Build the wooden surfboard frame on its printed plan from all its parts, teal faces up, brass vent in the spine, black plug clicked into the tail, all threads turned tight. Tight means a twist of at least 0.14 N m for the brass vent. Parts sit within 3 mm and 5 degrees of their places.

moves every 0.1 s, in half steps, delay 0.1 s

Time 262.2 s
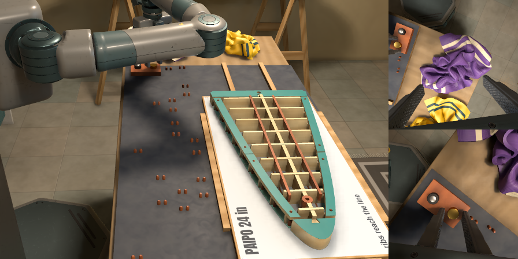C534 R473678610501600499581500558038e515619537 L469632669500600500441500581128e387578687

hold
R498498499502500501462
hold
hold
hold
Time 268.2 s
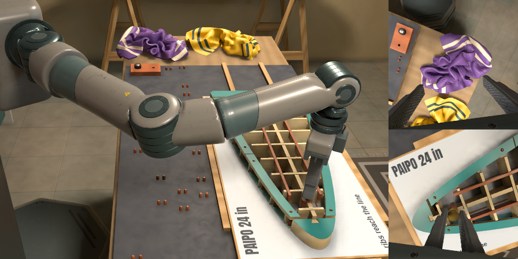C534 R573666434500600500541500591024e490619426 L469632669500600500441500581128e387578687

R496514499
R496512502
hold
R497502500
R497500500502500501500
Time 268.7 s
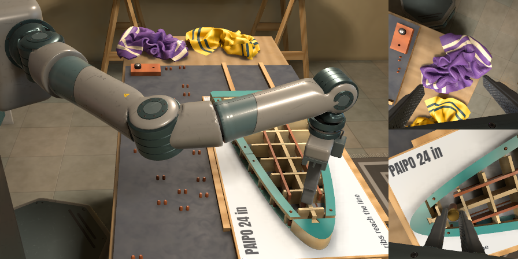C534 R573668434501600500541500591024e489619425 L469632669500600500441500581128e387578687

hold
hold
hold
R497500500500546500500
R497500500500592500500
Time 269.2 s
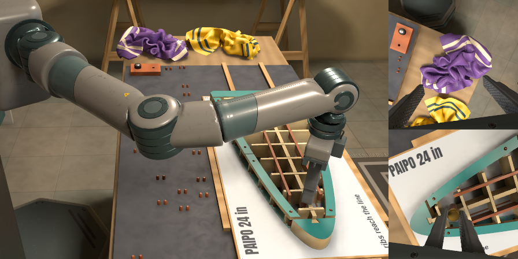C534 R573668434500600500541500591024e489619426 L469632669500600500441500581128e387578687

R497500500500628500500
R497500500503640500500
R497500500503644500500
R497500500503646500500
R499500502501646498500
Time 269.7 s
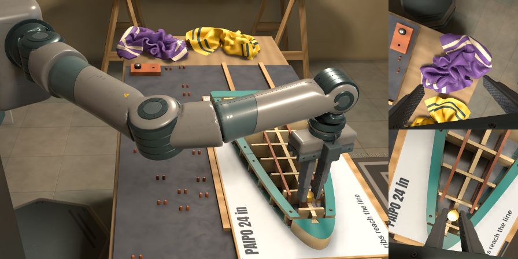C534 R572668434500600500597500523024e489619425 L469632669500600500441500581128e387578687

R499500502500644500500
R499500502500644500500
R499500502500644500500
R499500502501644498500
R499500502501644498500
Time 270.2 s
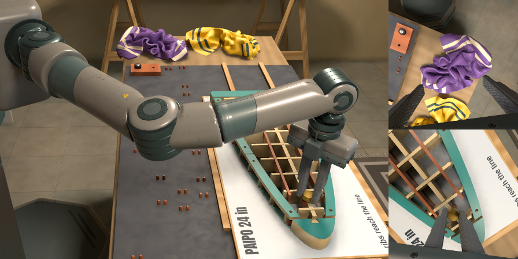C534 R572669434500600500569500428024e489620425 L469632669500600500441500581128e387578687

R499500502501646498500
R500500500500646500500
R500500500501646498500
R500500500501644498500e504496505
R500500500501644498500
